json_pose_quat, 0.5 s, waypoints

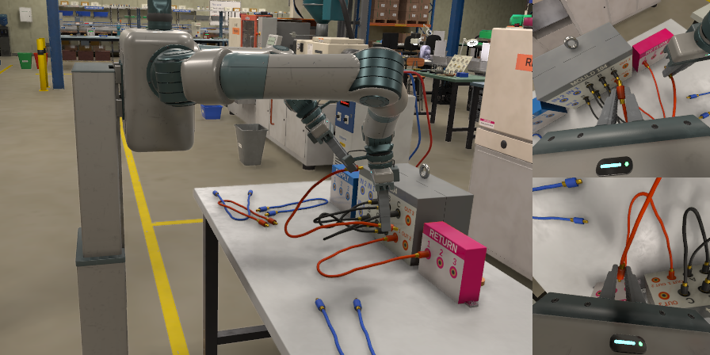R 619 -251 1020, 16 -5 -99, 36 93 1, 17. L 605 -51 1129, 60 -26 -76, -40 -92 0, 17. Base. Camera -99 -1466 1544, 29 92 -28, 96 -29 3
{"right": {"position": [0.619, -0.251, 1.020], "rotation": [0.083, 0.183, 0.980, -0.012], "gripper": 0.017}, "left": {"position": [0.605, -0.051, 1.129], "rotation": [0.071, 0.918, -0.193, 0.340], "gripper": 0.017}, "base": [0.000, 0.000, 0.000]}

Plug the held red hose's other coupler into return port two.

{"right": {"position": [0.659, -0.335, 0.969], "rotation": [0.167, 0.004, 0.986, 0.000], "gripper": 0.000}, "left": {"position": [0.640, -0.146, 1.034], "rotation": [0.004, 0.963, -0.020, 0.271], "gripper": 0.000}}
